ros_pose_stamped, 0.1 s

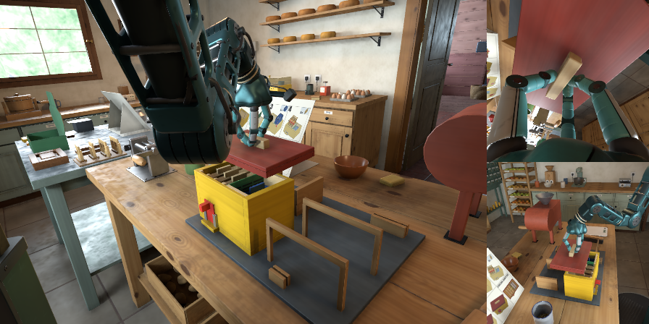R 293 433 235, -2 13 -99, -91 -41 -3, 11, tips 0 -29 152, 5 3 152, -6 4 152. Base. Camera 122 -202 429, 21 91 -36, 97 -25 -6
pose: {position: {x: 0.2929, y: 0.4331, z: 0.2355}, orientation: {x: -0.839, y: 0.540, z: 0.046, w: 0.050}}
gripper: {position: 0.0112}
thumb: {thumb_x: 0.0000, thumb_y: -0.0285, thumb_z: 0.1517}
index: {index_x: 0.0052, index_y: 0.0030, index_z: 0.1524}
middle: {middle_x: -0.0061, middle_y: 0.0035, middle_z: 0.1517}
base: {forward: 0.0000, left: 0.0000, turn_left: 0.000}

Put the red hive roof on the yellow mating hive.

pose: {position: {x: 0.2549, y: 0.4131, z: 0.2295}, orientation: {x: -0.836, y: 0.545, z: 0.044, w: 0.053}}
gripper: {position: 0.0101}
thumb: {thumb_x: 0.0000, thumb_y: -0.0161, thumb_z: 0.1470}
index: {index_x: -0.0116, index_y: -0.0063, index_z: 0.1406}
middle: {middle_x: 0.0090, middle_y: -0.0050, middle_z: 0.1406}
base: {forward: 0.0001, left: 0.0000, turn_left: 0.000}
